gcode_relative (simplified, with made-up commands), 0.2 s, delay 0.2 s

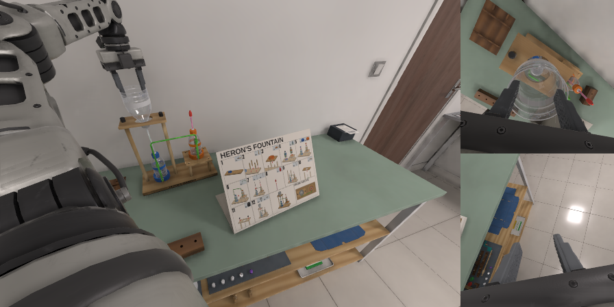R 431 -320 380, 57 0 -82, 0 -100 0, 50. L 278 701 428, 3 5 -100, 100 -3 3, 55. Base. Head 45 36. Camera 102 62 581, 57 57 -58, 71 -71 0

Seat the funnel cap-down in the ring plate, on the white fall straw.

T2 G91 G1 X0.3 Y1.0 Z-4.3 A-0.6 B0.0 C0.0 S57.7
